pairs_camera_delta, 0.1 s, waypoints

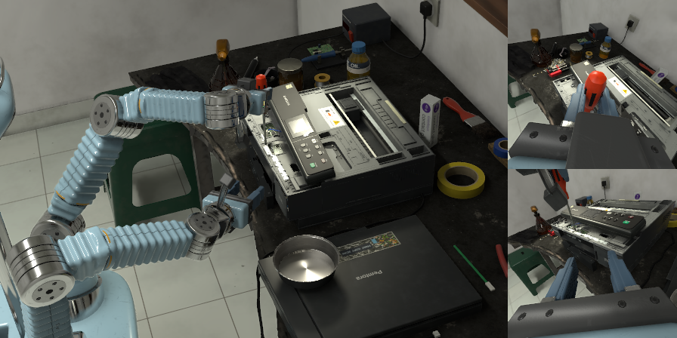R -14 48 1785, 42 -37 83, 91 20 -37, 48. L 17 -175 1886, 38 -24 90, 92 19 -34, 24. Camera 1298, -7 -79 -62

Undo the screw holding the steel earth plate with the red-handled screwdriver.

R: position x=-1 y=-1 z=+0 rotation rx=-0.9 ry=+0.1 rz=-0.5 | L: position x=-3 y=-10 z=-3 rotation rx=+2.0 ry=+29.8 rz=+23.1 grip=-24
